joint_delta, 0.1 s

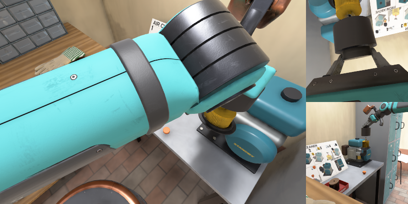R joints 25 -15 106 20 39 -26, 635 -216 1126, 79 -13 -60, 16 99 0, 77. Camera 336 -225 1363, 44 40 -80, 59 -81 -8

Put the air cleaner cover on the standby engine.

R499499524503477497488
